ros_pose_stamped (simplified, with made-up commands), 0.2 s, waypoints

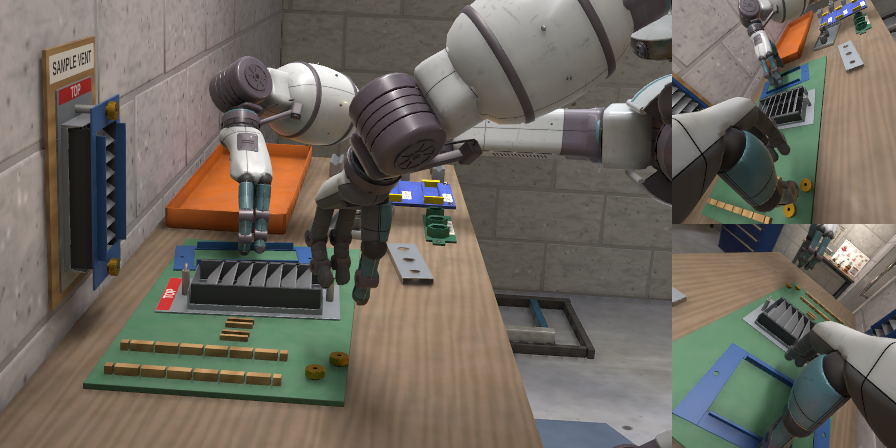R 850 16 60, 1 1 -100, -16 99 1, 119, tips 21 -14 152, 30 130 154, 6 130 155. L 687 432 123, 1 -5 -100, -50 86 -5, 40, tips 21 -28 153, 30 -88 154, 6 -88 154. Base. Camera 689 1595 512, 1 -96 -26, -100 -3 5
right_pose: {position: {x: 0.8500, y: 0.0160, z: 0.0597}, orientation: {x: -0.079, y: 0.997, z: 0.003, w: 0.003}}
right_gripper: {position: 0.1190}
right_thumb: {thumb_x: 0.0213, thumb_y: -0.0136, thumb_z: 0.1519}
right_index: {index_x: 0.0299, index_y: 0.1296, index_z: 0.1536}
right_middle: {middle_x: 0.0058, middle_y: 0.1303, middle_z: 0.1545}
left_pose: {position: {x: 0.6872, y: 0.4320, z: 0.1232}, orientation: {x: 0.261, y: -0.965, z: 0.026, w: 0.003}}
left_gripper: {position: 0.0400}
left_thumb: {thumb_x: 0.0213, thumb_y: -0.0276, thumb_z: 0.1529}
left_index: {index_x: 0.0299, index_y: -0.0882, index_z: 0.1544}
left_middle: {middle_x: 0.0060, middle_y: -0.0879, middle_z: 0.1538}
base: {forward: 0.0000, left: 0.0000, turn_left: 0.000}

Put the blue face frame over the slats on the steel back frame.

right_pose: {position: {x: 0.8542, y: 0.0157, z: 0.0543}, orientation: {x: -0.078, y: 0.997, z: 0.003, w: 0.001}}
right_thumb: {thumb_x: 0.0212, thumb_y: -0.0135, thumb_z: 0.1519}
left_pose: {position: {x: 0.6916, y: 0.4321, z: 0.1190}, orientation: {x: 0.261, y: -0.965, z: 0.025, w: 0.005}}
left_gripper: {position: 0.0397}
left_thumb: {thumb_x: 0.0214, thumb_y: -0.0274, thumb_z: 0.1529}
left_index: {index_x: 0.0299, index_y: -0.0880, index_z: 0.1544}
left_middle: {middle_x: 0.0060, middle_y: -0.0873, middle_z: 0.1538}
base: {forward: -0.0009, left: 0.0000, turn_left: 0.000}
